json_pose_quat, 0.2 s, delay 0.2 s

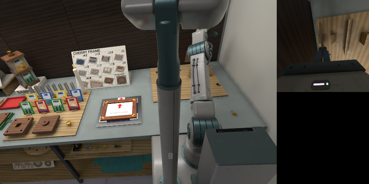R 801 -155 169, 30 1 -95, -95 -3 -30, 4. Base. Camera -361 178 768, 77 10 -63, 3 -99 -13
{"arm": {"position": [0.801, -0.155, 0.169], "rotation": [0.110, -0.709, 0.689, -0.105], "gripper": 0.004}, "base": [0.000, 0.000, 0.000]}

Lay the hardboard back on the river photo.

{"arm": {"position": [0.743, -0.069, 0.203], "rotation": [0.060, -0.715, 0.694, -0.062], "gripper": 0.000}}
